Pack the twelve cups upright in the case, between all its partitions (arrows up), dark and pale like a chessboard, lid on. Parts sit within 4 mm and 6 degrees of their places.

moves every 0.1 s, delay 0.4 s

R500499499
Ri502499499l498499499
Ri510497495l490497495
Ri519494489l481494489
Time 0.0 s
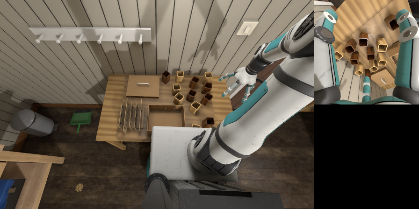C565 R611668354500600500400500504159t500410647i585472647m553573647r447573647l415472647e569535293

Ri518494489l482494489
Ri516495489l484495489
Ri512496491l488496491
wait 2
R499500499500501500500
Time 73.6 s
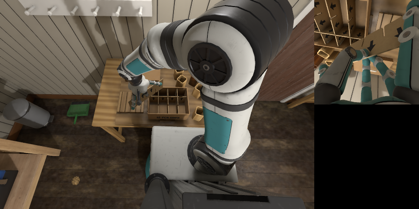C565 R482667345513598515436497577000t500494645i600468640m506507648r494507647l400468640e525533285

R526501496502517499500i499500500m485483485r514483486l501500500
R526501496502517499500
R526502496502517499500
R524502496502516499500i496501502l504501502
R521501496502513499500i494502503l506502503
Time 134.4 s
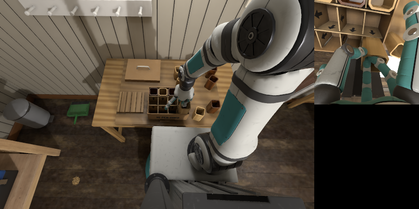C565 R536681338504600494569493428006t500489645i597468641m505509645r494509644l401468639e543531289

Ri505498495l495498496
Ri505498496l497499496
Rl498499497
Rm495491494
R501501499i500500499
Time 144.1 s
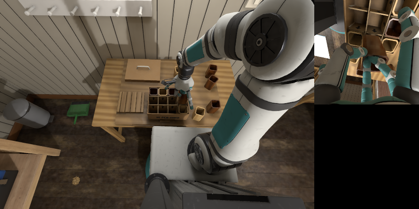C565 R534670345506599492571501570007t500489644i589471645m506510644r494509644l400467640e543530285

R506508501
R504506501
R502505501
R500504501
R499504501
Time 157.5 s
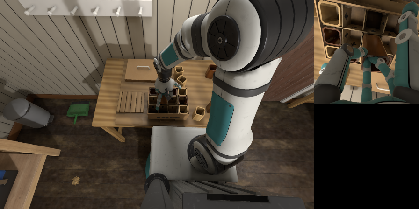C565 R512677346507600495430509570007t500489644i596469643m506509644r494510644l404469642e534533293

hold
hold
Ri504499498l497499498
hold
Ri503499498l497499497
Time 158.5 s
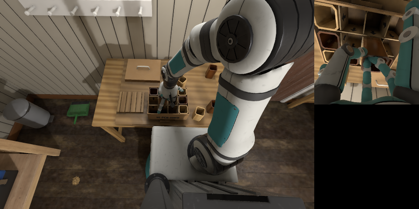C565 R514681344499600503429497571007t500489644i599468641m506509644r494510644l402468641e536532291

hold
hold
R502510498501500501500
R503521498502500502500
R503529498502500502500
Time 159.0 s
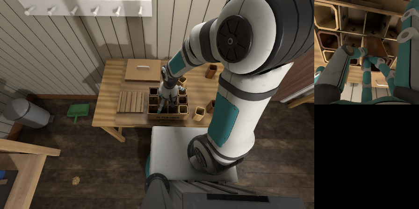C565 R514681344499600503429497571007t500489644i600468640m506509644r494510644l394466634e536532291

R502531499
R501525499
R501517499
R501508499
hold
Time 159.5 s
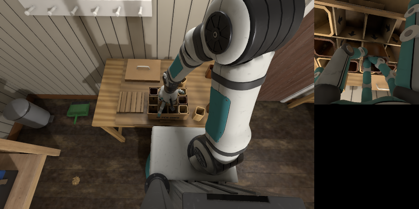C565 R515691343497600505430494571007t500489644i602466638m506509644r494510644l393465633e534535298

Rt500509494i503499497l495498496
R501501499
Rt500492503i507498494m504504502r495504502l498499499
R500501500t500487504i510497492m507507502r492507502l499500500
R500501500t500482504m509509502r490509502l499500500
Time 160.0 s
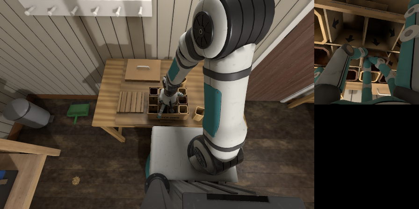C565 R515697344497600506430494571006t500490644i602466638m506510644r495510644l393465633e531540306

R500501500t500481504m508508501r491508501l498500499
R500501499t500482505m504505501
R500501499t500483505m501502500r499502500
R500500499t500484505r501499500
R501496498t500485505r502499500
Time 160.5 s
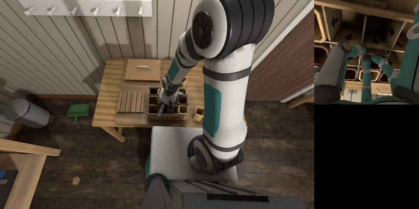C565 R515697344497600506429494571024t500483643i612463630m512517646r487517646l388464630e531540305

R502489496t500486505
R502478498t500492504
R503472502500498500500t500506500
R512480514500492500500t500511498
R522492526499487499500t500511497
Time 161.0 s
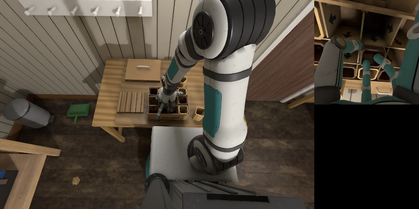C565 R514696345497600505429494571039t500468648i613463629m515520646r485520646l387464630e531540305

R526500532499484498500
R526503534500483498500
R526503533500483499500
R526502532499483499500
R526502532500483498500
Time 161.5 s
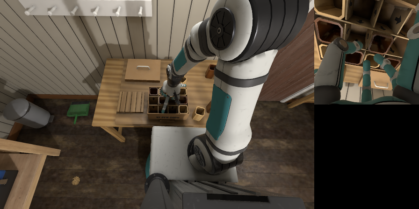C565 R520687353497600504420495560034t500474647i613463629m514520646r486520646l387464630e536536300

R526503532500483498500
R526503532499483499500
R526502532500483499500
R525502530500484499500
R523501527500485499500
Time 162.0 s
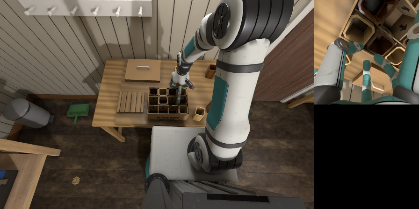C565 R534689371499600502405498530033t500476647i613463629m514520646r486520646l387464630e542542311

R517501521500489499500
R512501513500493499500
R506500506500496500500
hold
hold
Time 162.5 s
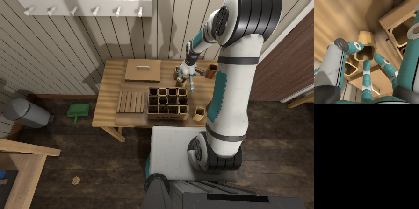C565 R547690388499600500400499500033t500476647i613463629m514520646r486520646l387464630e547549321

hold
R501506499
R501512499501500500500
R501513499
R500511499
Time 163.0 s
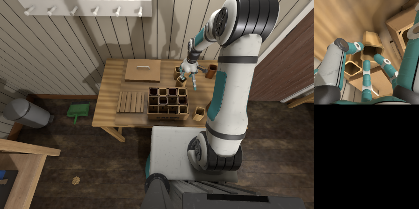C565 R549691391500600500400500495033t500476647i613463629m514520646r486520646l387464630e549552323

R500509499
R501508499
R501505499
hold
hold
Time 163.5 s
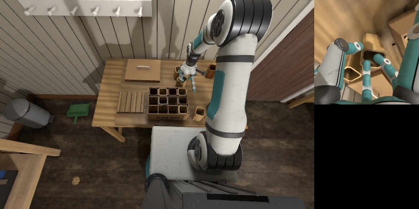C565 R549697391500600500400500495033t500476647i613463629m514520646r486520646l387464630e549554326

Rt500502500m499499500r501499500
Rt500505500m497497500r503496500
Rt500508500m495494500r505493500
Rt500508500m494492500r506491500
Rm497496500r503496500
Rt500499500m497496500r503496500
Rt500503498m499498498r502497498
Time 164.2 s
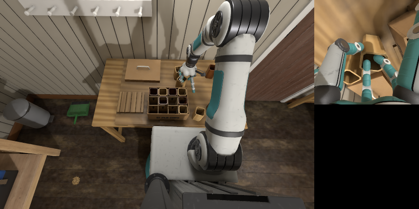C565 R549699391500600501400500495030t500478647i613463629m514519646r487519647l387464630e549556327

Rt500510494i497501503m496494495r505493495l503500502
Rt500517491i494502505m493490493r508489492l506501505
Ri494502505m493490494l508502507
R501497500i494502505l506502505
R501489500i494502505l504502503
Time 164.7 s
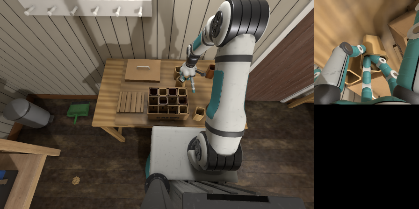C565 R549699391500600501400500495014t500484647i613463629m508512646r492511647l387464630e549556327

R501478499i494502505l503501502
R501465498i494502504l502501502
R500456497i495502504l503501502
R497451494500498499500i496502503
R492452489499495499500i496502502l501500500
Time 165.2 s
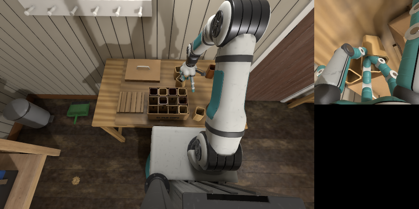C565 R549697391500600500400500495007t500489645i605466636m506510645r495509645l398467638e549555326

R484461477498491499500i499500500
R478473467498487499500i499500500
R473486461498485499500i497501502
R471496458498484499500i495502503
R470501457497483499500
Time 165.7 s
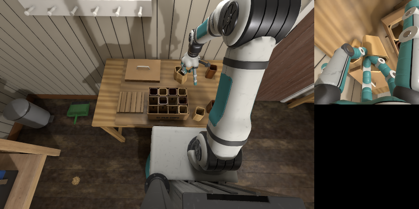C565 R547674388501600501400501492006t500489645i597469642m506510645r495509645l404469643e547543312

R471503457497483499500i498501501
R471503458497483499500i499500500
R471503458497483499500i499500500
R472502459497484500500i499500500
R475502462497485500500i498501501
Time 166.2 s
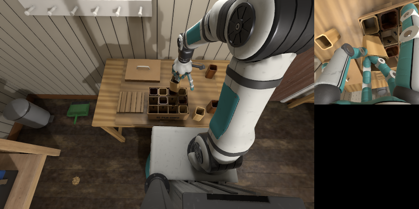C565 R532667367504600498407503463006t500489645i593470644m506510645r495509645l405469643e542534296

R480501470498488500500i498501501
R487501480498492500500
R494500490
hold
Rm495492494
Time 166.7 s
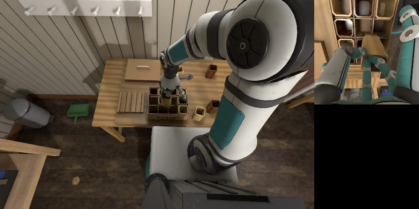C565 R517669345508600495423503436006t500489645i591470644m506510645r495509645l405469643e538530286

hold
R501500499
R501505499499499501500
R502509497498499501500
R501509496499500500500m495491494
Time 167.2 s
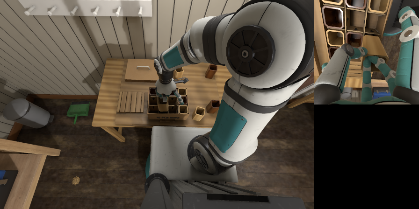C565 R513670340509599494428502431006t500489645i590471645m506510645r495509645l405469643e537530284

R500507494
R500506495
R499505498
R498505501
R498504502
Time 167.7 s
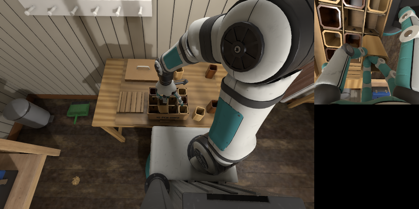C565 R513673339508599492428500430006t500489645i590471645m506510644r495509645l405469643e536531287

R503505501500500503500
R507505499501500506500
R509507498502500507500
R507507498502500506500
R505505498
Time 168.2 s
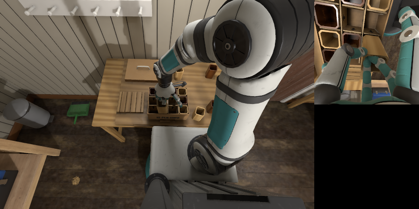C565 R512676339508599492428500430006t500489645i590471645m506510644r495509645l405469643e534532290

R502501499
hold
hold
Ri505498497l496499498
Ri507497496
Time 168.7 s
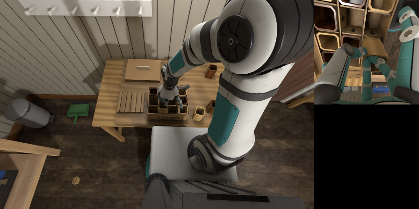C565 R514680338499600494429495430006t500489645i590471645m506510644r495509645l405469643e536532291

Ri508497495
Ri508497495l497499498
Ri507498495l497499498
Ri507498495l497499498
Ri507498495l497499497
Ri507498495l497499497
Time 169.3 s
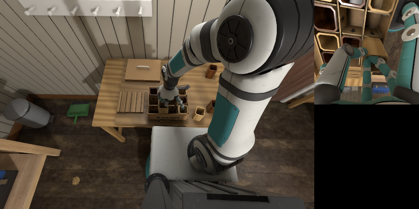C565 R514680338499600494429495430006t500489645i595469642m506510644r495509645l402468641e536532291

Ri506498495l497499497
Ri505498496l496499497
Ri504499496l496499498
hold
R501501499500500501500l497499497
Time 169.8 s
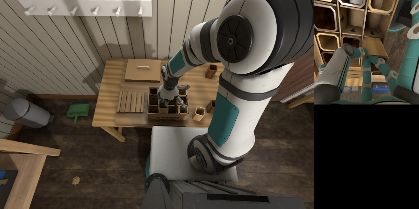C565 R514680338499600494429495430006t500489645i606466635m506510644r495509645l400467640e536532291

R502510499500500502500l497499497
R503521499501500502500l497499497
R503529499501500502500l497499497
R502531499l496499496
R501525499l495498496
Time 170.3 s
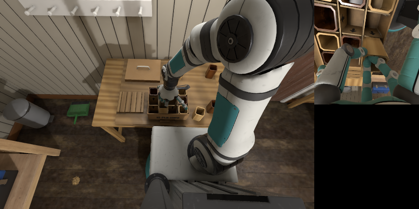C565 R514681338498600494429495430006t500489645i611464630m506510644r495509645l398467638e536532291

R500517499l494498495
R501508499
Rt500511493
Rt500509495
hold
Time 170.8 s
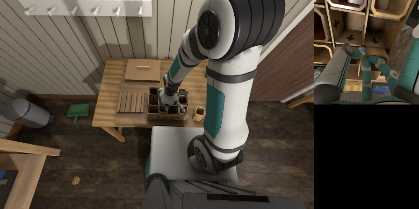C565 R515695338496600494429493430006t500489645i611464630m506510644r495509645l393465633e532539304

Rt500492503i499500502m504503502r495504502
R500501498t500487503m507506502r492507502
R499501497t500482504i500500501m509508502r490509502
Rt500481504i501500499m508508501r491508501
R500501497t500482504r494506500
Rt500484504m501502500r498502500
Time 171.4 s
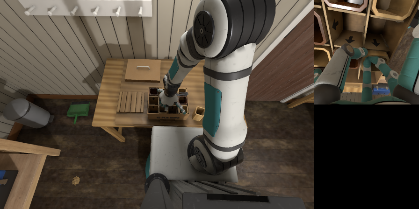C565 R515697338496600495429494430007t500490644i612464630m506511645r495510645l389464630e531540306

R500501497t500486505m499500500r501500500
R500495498
R502487499
R504477500t500496503
R508471499t500508499
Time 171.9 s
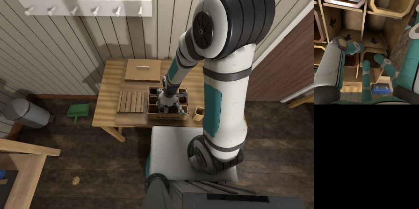C565 R514697338496600495429494430034t500477644i612464630m515520647r484520647l389464630e531540305

R525481501t500511498
R544495504500501499500
R552501506501501499500
R552502505501501499500
R552503505501501499500
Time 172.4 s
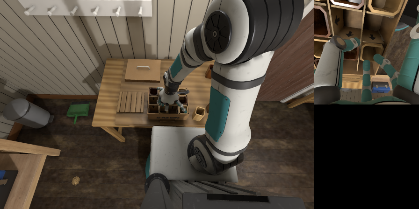C565 R515688337496600495429494430039t500467649i612464629m514520647r486519647l389464630e535535297

R552503505501501498500
R553502505501501498500
R553502505
R553503505501501498500
R552503505502501498500
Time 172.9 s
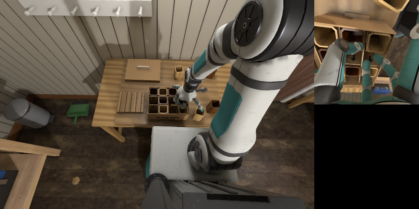C565 R542688340496600496428495431033t500475647i612464629m514520647r486519647l389464630e546534297

R552502505
R552502505501501498500
R550503505
R546503505501501499500
R536502503
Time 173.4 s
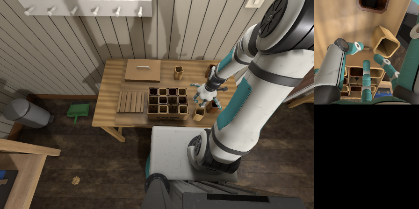C565 R570689343498600498426497432033t500476647i612464629m514520647r486519647l389464630e559536300

R524500501
R511499501
hold
R500500499501500499500
hold
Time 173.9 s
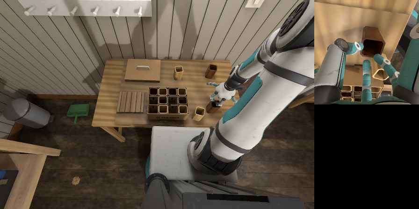C565 R595691346499600500425499434033t500476647i612464629m514520647r486519647l389464630e571540302

R500499499
hold
hold
R499499499
hold
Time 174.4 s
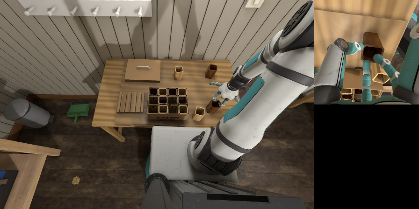C565 R598691347500600500425500434033t500476647i612464629m514520647r486519647l389464630e572540302

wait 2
R500506499
R499513499499500500500
R500514500
R500511500
R500509499
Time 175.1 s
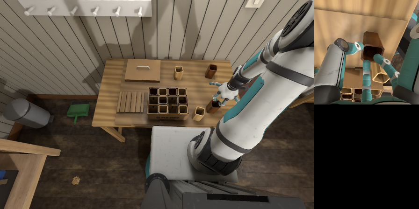C565 R598691347500600500425500434033t500476647i612464629m514520647r486519647l389464630e572540302

R500508499
R500505499
hold
hold
Rt500503499m499499500r501499500l499499499
